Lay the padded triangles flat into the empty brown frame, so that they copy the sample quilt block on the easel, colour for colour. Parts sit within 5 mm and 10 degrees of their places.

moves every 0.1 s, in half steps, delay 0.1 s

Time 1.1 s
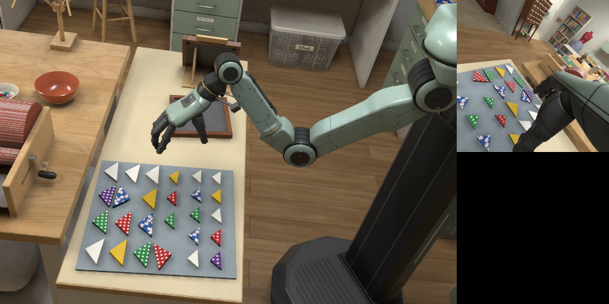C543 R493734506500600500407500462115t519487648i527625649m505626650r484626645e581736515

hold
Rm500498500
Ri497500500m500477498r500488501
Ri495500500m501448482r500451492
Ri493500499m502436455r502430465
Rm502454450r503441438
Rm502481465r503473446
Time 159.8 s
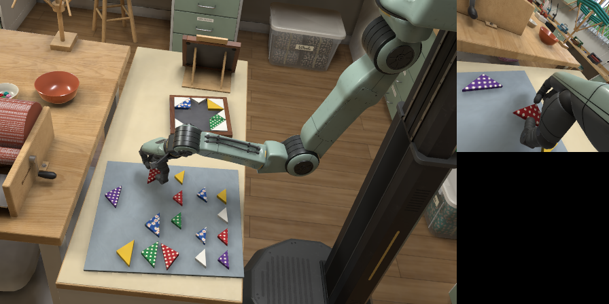C543 R475776520499600499447500585022t523527629i522584630m508553581r487550572e579734505

R534500621502566498500
R534500621502566498500
R536500623502566498500
R536498623504566498500
R536500623502566498500
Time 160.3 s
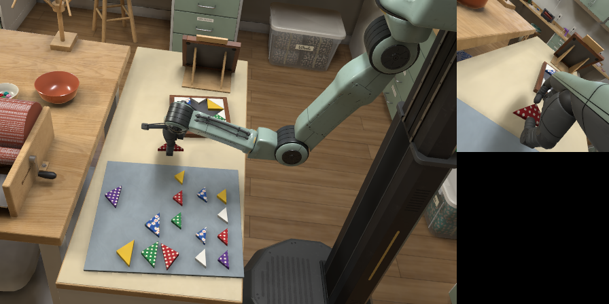C543 R485776553500600499508501600022t523527629i522584630m508553581r487551572e571731514

R534500621502566498500
R534502621502566498500
R533504613502562500500
R530510599502552500500
R523514574502540498500
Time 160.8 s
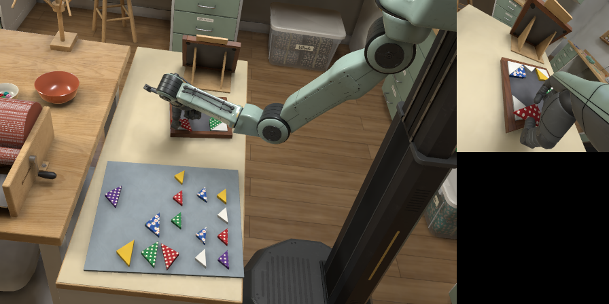C543 R494778585499600499562501578022t523527629i522584630m508553581r487551572e559722529

R513514543502524498500
R504510520502512500500
R503506508t499502499
R500502502r500499500
Rm500500501r500499501
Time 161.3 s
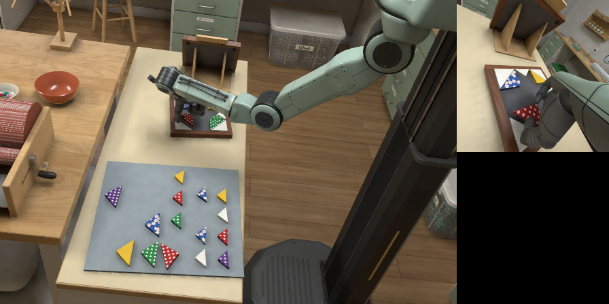C543 R496780591500600500571500570022t522528629i522584630m508553581r487550572e556718533

hold
hold
R500504498500498500500
R500508498500496500500
R500510498
R500510500
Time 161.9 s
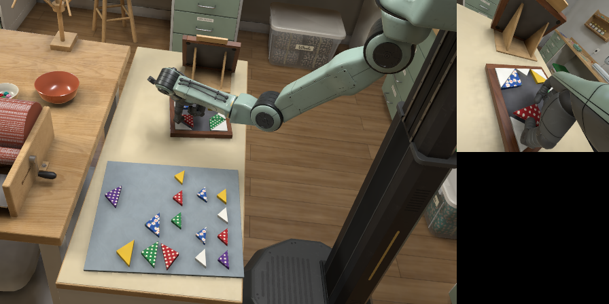C543 R495782591500600500570500571022t522528629i522584630m508553582r487550572e556719533

R500510500
R500510500
R498506498
R498502498
R498500498
